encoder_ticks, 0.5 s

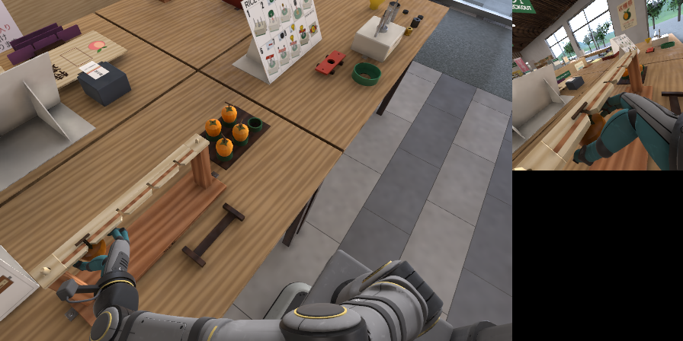R joints -69 44 -34 91 119 -45 16, 575 257 159, 86 24 -44, 22 -97 -11, 68, tips 13 -1 105, 18 80 106, 3 80 106. Torso joints 512. Base. Camera 213 255 757, 30 -49 -82, -80 -60 6
1262,2551,1664,3079,3402,1535,2227,68,13,-1,105,18,80,106,3,80,106,512,0,0,2048

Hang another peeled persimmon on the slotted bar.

1123,2432,1578,3325,3293,1562,2371,69,13,-1,104,18,79,105,3,79,106,511,0,0,2048
